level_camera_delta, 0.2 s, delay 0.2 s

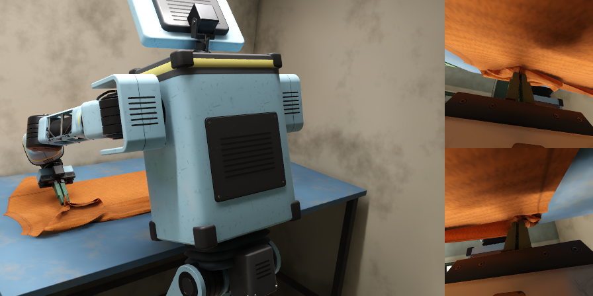R -44 606 1589, 51 59 -62, 77 1 64, 3. L -469 603 1366, 50 61 -62, 78 1 63, 4. Base. Camera 1437, 2 27 96, 100 -8 0

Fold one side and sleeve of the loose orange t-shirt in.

R500500500500500500517 L500500500500500500517 B500500500
